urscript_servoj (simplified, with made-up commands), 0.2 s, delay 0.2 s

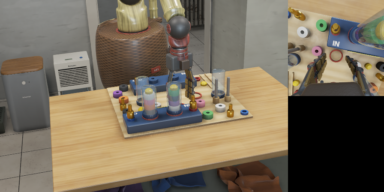R joints 21 37 22 75 -2 45 -9, 651 -268 59, 0 0 -100, -20 -98 0, 71. Torso joints 287. Base. Camera 1724 -1244 769, -72 54 -44, 62 78 -6
servoj([0.3730, 0.6426, 0.3905, 1.3122, -0.0284, 0.7888, -0.1508])
rq_move(118)
set_torso([0.287])
set_base([0.000, 0.000, 0.0000])

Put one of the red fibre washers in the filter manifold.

servoj([0.3717, 0.6713, 0.4053, 1.3026, -0.0397, 0.7526, -0.1321])
